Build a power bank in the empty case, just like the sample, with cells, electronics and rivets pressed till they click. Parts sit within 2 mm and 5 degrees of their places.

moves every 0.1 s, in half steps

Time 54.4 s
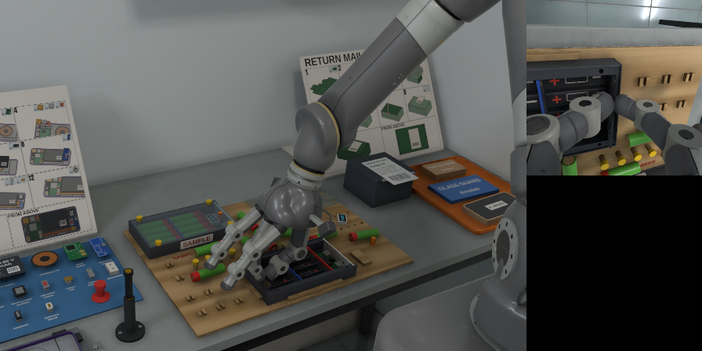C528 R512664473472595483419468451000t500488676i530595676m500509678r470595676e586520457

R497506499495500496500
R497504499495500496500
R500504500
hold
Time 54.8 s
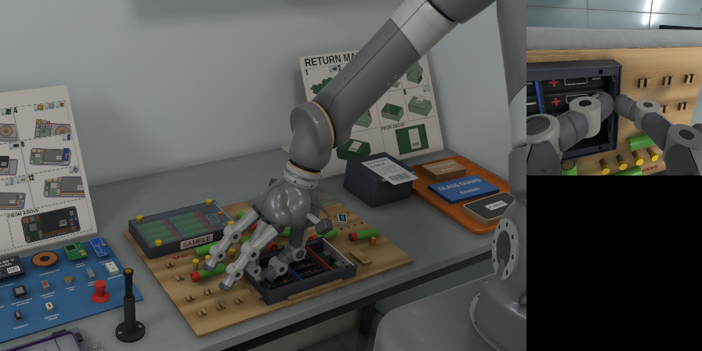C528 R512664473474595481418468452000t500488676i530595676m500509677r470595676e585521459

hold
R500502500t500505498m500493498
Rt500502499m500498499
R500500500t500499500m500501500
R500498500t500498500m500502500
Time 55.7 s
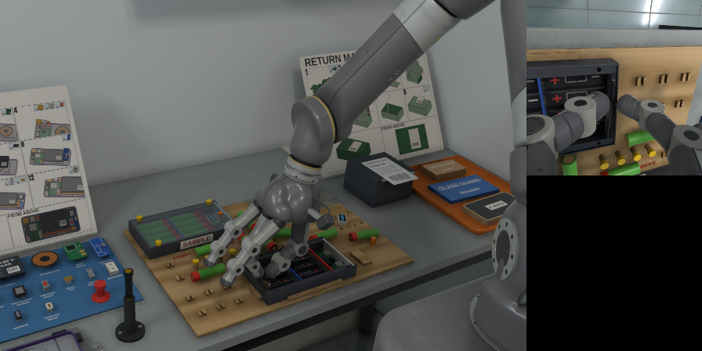C528 R512662473474595481418468452008t500483676i530597675m500514678r470597675e585519457

R498492501i500517490m500503500r500522486
Rt500499500i500516489r500515489
R500498500i500513490r500511491
Ri500510492r500507494
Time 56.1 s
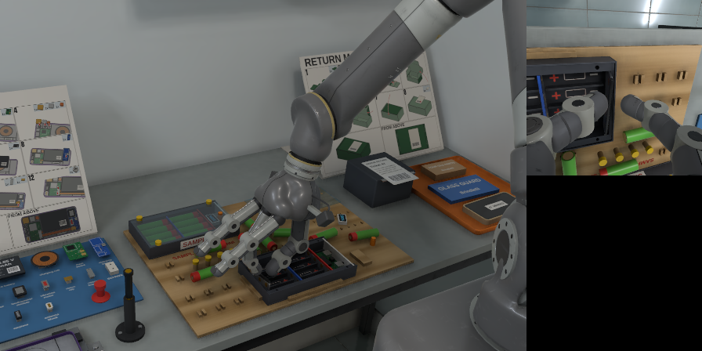C528 R512661473474595481418468452012t500481676i530619662m500517678r470620661e586519456

hold
hold
R499488494r500501499
R495478487i500501499
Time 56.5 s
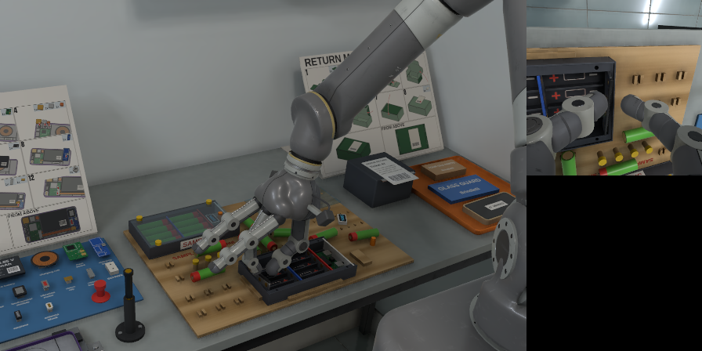C528 R512660472474595481418468452012t500481676i530624658m500517678r470624657e586518455

R494480481
R492490477r500501500
R493496483
R495500491
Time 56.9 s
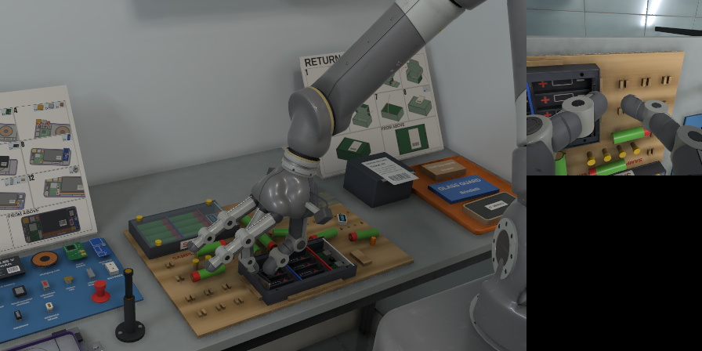C528 R511657468475595481418469452012t500481676i530625657m500517678r470625656e585516452

R498500497498500501500
hold
hold
hold
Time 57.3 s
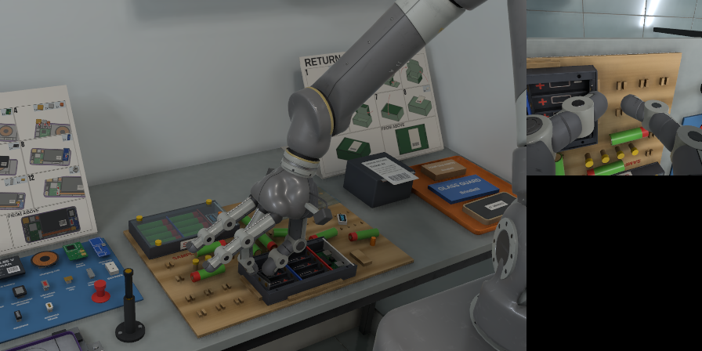C528 R510657468474595481418468452012t500481676i530625657m500517678r470625657e585516452

R500504500
R500506500
R500508500
R500510500
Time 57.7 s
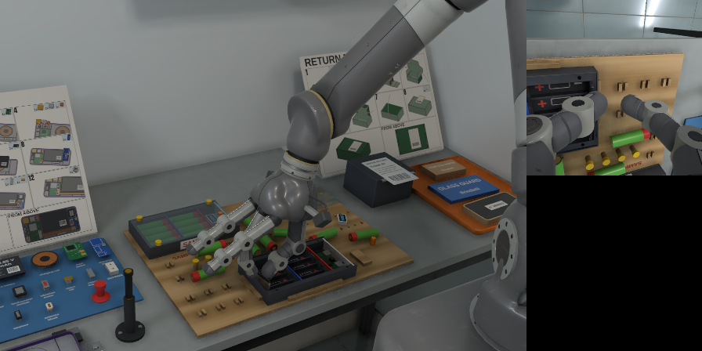C528 R510658468474595481418468452012t500481676i530625657m500517678r470625657e585516453

R500510500
R501510502
R500508500
R500508500
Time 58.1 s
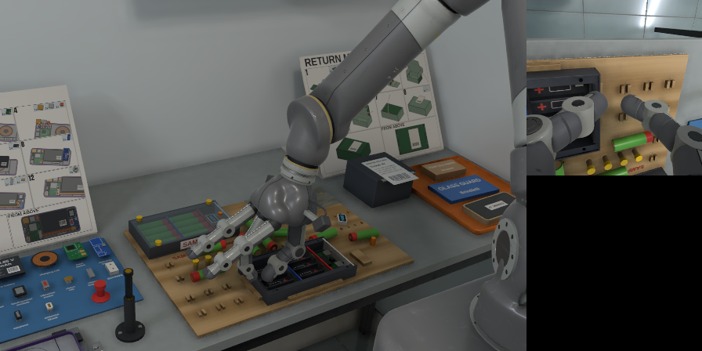C528 R510660468474595481418468452012t500481676i530625657m500517678r470625657e584518455

R500508500
hold
hold
hold
R495486507503500498500t500491500m500509500
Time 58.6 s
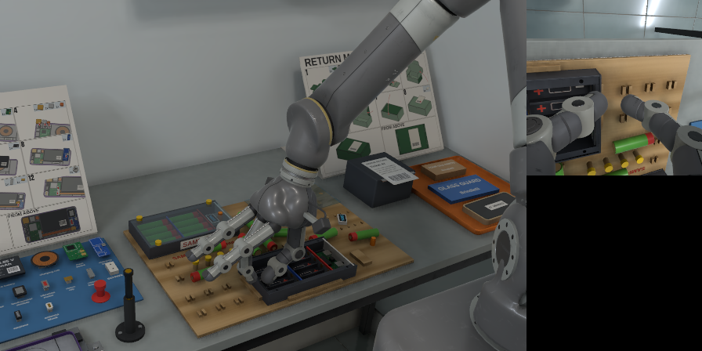C528 R510661468474595481418468452012t500481676i530625657m500517678r470625657e584518455

R486474519508500498500t500483500m500517500
R464476543518496495500t500475500m500524500
R446484571527494492500t500477500m500522500
R431492586531496490500
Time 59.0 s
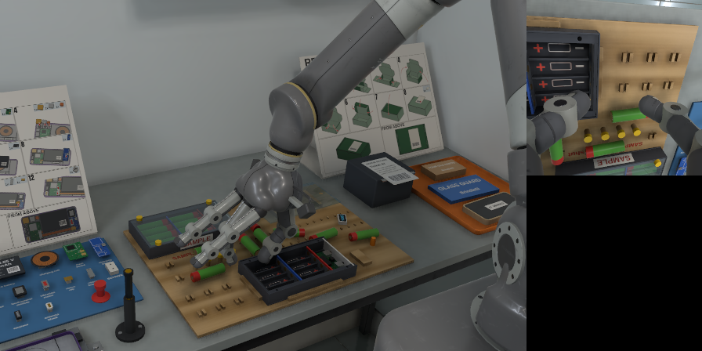C528 R503656478478597492418477447054t500461676i530625657m500538678r470625657e576516451

R431498589534496490500
R437504581535494492500
R447506569530496492500
R465508547520498495500
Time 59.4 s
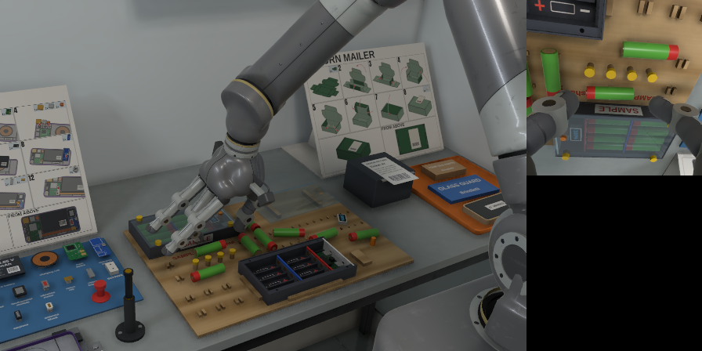C528 R491657494484598512419494441069t500453676i530625657m500545678r470625657e558519449

R481510527512498498500
R493510513
R497506504
R500504500
